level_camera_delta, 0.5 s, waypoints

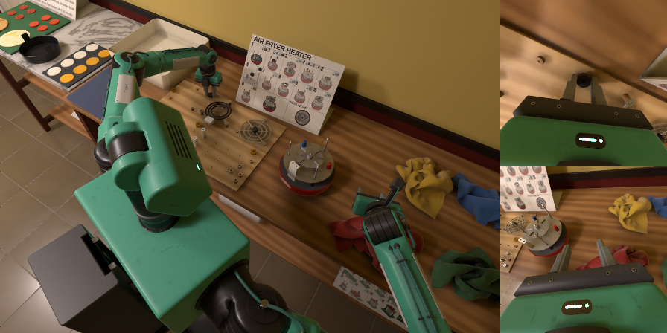R 357 786 466, 23 59 77, 96 0 -29, 52. L -174 1011 1141, 0 100 0, 95 0 -30, 26. Base. Camera 1887, 1 81 58, 100 -1 0

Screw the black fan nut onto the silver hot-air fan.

R500500500 L501481499500499500475 B500500500
